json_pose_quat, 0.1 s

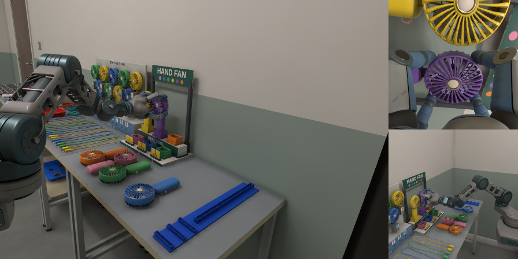R 789 119 229, 100 -1 1, -1 -61 79, 88, tips 0 -53 157, 54 0 157, 0 54 157, -53 0 157. Base. Camera 91 -762 464, 70 65 -30, 69 -72 7
{"arm": {"position": [0.789, 0.119, 0.229], "rotation": [0.315, 0.635, 0.307, 0.635], "gripper": 0.088, "thumb": [0.000, -0.053, 0.157], "index": [0.054, 0.000, 0.157], "middle": [0.000, 0.054, 0.157], "ring": [-0.053, 0.000, 0.157]}, "base": [0.000, 0.000, 0.000]}

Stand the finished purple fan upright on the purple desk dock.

{"arm": {"position": [0.789, 0.119, 0.226], "rotation": [0.313, 0.639, 0.309, 0.631], "gripper": 0.082, "index": [0.053, 0.000, 0.157], "middle": [0.000, 0.053, 0.157]}}
